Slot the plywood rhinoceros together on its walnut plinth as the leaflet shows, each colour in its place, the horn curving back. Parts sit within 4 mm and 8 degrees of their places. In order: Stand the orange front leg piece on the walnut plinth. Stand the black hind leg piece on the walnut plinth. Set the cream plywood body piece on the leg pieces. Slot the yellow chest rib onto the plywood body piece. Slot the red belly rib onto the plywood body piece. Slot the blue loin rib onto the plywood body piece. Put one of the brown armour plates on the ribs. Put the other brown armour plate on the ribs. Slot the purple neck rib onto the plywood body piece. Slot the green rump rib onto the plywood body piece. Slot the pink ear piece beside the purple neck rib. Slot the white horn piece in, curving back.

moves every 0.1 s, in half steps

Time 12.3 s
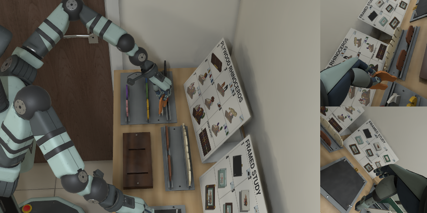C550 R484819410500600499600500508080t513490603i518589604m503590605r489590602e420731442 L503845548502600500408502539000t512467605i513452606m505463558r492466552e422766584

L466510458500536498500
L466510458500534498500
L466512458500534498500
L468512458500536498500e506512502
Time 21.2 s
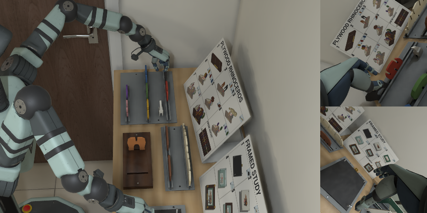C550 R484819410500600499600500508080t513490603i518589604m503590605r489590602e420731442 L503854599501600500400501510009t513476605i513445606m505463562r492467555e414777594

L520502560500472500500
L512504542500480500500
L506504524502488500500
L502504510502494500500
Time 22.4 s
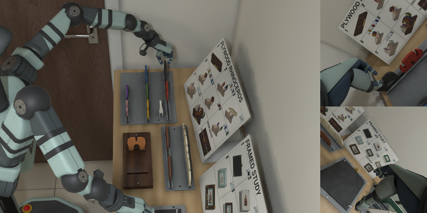C550 R484819410500600499600500508080t513490603i518589604m503590605r489590602e420731442 L507856609500600500400500493009t513476605i513445606m505463562r492467555e418779592

L498508496
L500516496
L502524496
L500530496
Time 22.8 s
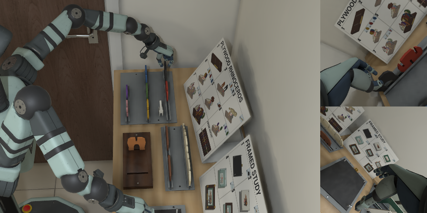C550 R484819410500600499600500508080t513490603i518589604m503590605r489590602e420731442 L507861609500600500400500493009t513476605i513445606m505463562r492467555e419781592

L498532498
L498524498
L498516498
hold
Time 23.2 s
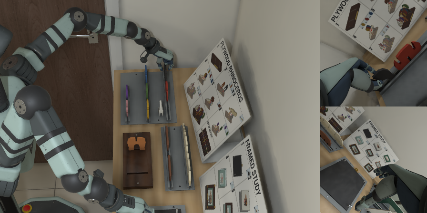C550 R484819410500600499600500508080t513490603i518589604m503590605r489590602e420731442 L507866609500600500400500493009t513476605i513445606m505463562r492467555e421784592

hold
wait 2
L498498498t500497500i500504500
Lt500494500i501507500
Lt500494500i501507500
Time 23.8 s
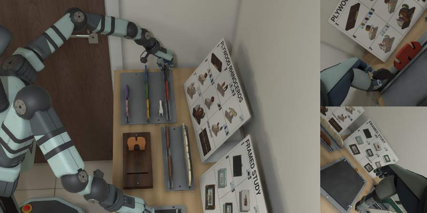C550 R484819410500600499600500508080t513490603i518589604m503590605r489590602e420731442 L507866609500600500400500493005t513474605i513448606m505463562r492467555e421785592

Lt500494500i501507500
Lt500495499i501507499
Lt500495500
Lt500497499i500505499
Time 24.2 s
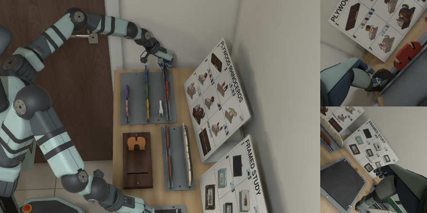C550 R484819410500600499600500508080t513490603i518589604m503590605r489590602e420731442 L507866609500600500400500493000t513469605i514454606m505463562r492467555e421785592

Lt500494498i500506498m500500498r500499498
Lm500500497r500500498
Li501506498r500500497
Lt501495498m500500498r500500498
L498492498
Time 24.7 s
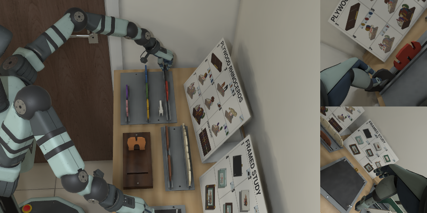C550 R484819410500600499600500508080t513490603i518589604m503590605r489590602e420731442 L507866609500600500400500493000t513469605i514454606m505463559r492466552e421785592

L498484498
L496472496
L496462496500502500500
L496448490500506500500
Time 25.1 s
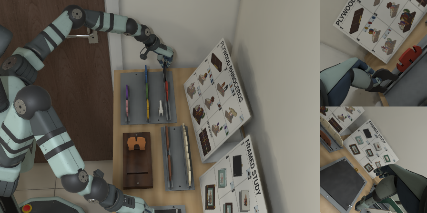C550 R484819410500600499600500508080t513490603i518589604m503590605r489590602e420731442 L507860609500600500400500494000t513469604i514455606m505463559r492466552e420782592

L494436480500510500500
L488432462500518500500
L484436446500526500500
L480448426500530498500e476472506
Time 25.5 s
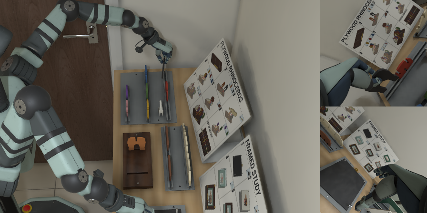C550 R484819410500600499600500508080t513490603i518589604m503590605r489590602e420731442 L505846600501600500400501509000t513469604i514455606m505463559r492466552e415774593

L476464412500532498500e478480506
L474478402502534498500e484482502
L474488398502534500500e492486498
L474490396500532500500
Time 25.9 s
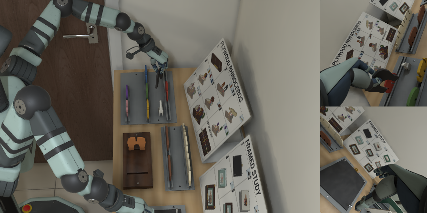C550 R484819410500600499600500508080t513490603i518589604m503590605r489590602e420731442 L500842579502600501406501533000t513469604i514455606m505463559r492466552e411770594

L474490396500532498500
L472492396500534498500
L472492398500534500500
L474492396500534500500
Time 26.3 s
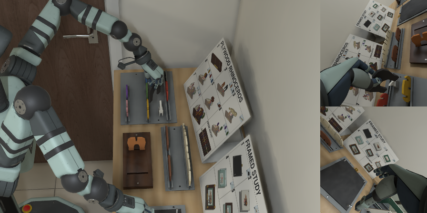C550 R484819410500600499600500508080t513490603i518589604m503590605r489590602e420731442 L495841557503600500417502555000t513469604i514455606m505463559r492466552e411766592

L474492398498532498500
L472492398498532498500
L472492398500534498500e528490476
L474492396500534498500e532490472
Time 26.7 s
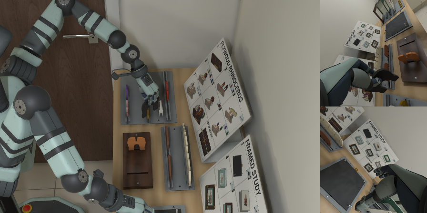C550 R484819410500600499600500508080t513490603i518589604m503590605r489590602e420731442 L490840536504600499433503574000t513469604i514455606m505463559r492466552e416763587

L474492398500532498500e536490466
L472494396500532500500
L472498398500534500500
L474508402498534498500
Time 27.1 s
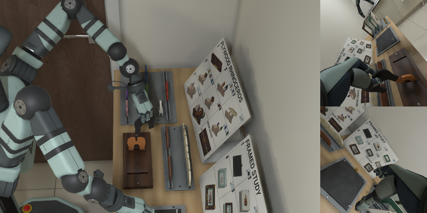C550 R484819410500600499600500508080t513490603i518589604m503590605r489590602e420731442 L485839513504600498453504588000t513469604i514455606m505463559r492466552e423760579

L476520406498532498500
L478536412498532498500
L478550416498532498500
L480556424498530498500
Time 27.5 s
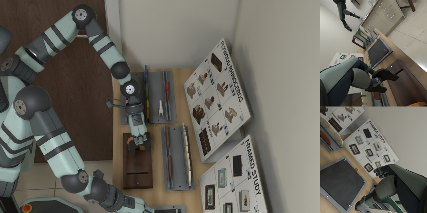C550 R484819410500600499600500508080t513490603i518589604m503590605r489590602e420731442 L481848495505600496476505597000t513469604i514455606m505463559r492466552e434763569

L482558436500528498500
L486550452500522498500e536540464
L490540468498514498500e526534476
L494524486498506500500e514520486
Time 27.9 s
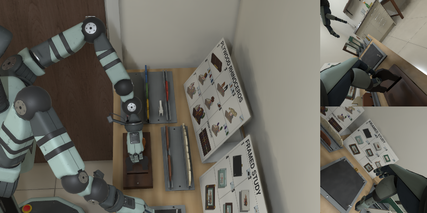C550 R485819410500600500600500508080t513490603i518589604m503590605r489590602e420731442 L479858485505600495490506599000t513469604i514455606m505463559r492466552e442770560

L498512498500502500500e506512496
L498504500e502506500
hold
hold
hold
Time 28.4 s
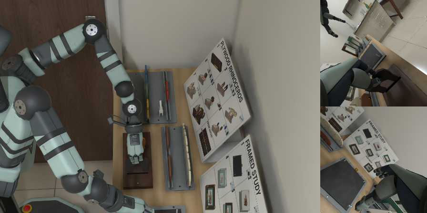C550 R484819410500600500600500508080t513490603i518589604m503590605r489590602e420731442 L479859485505600495490506599000t513469604i514455606m505463559r492466552e443771560

hold
hold
hold
hold
hold
L498500502
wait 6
L498500500
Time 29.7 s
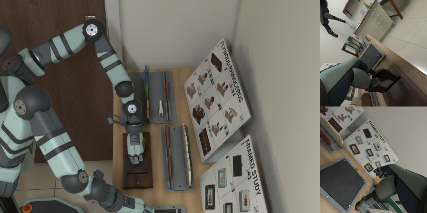C550 R484819410500600500600500508080t513490603i518589604m503590605r489590602e420731442 L479859485505600495490506599000t513469604i514455606m505463559r492466552e443771560

L498502500
L498504500498502500500
L498506500t500495499m500500499r500499499
L500506500498502502500
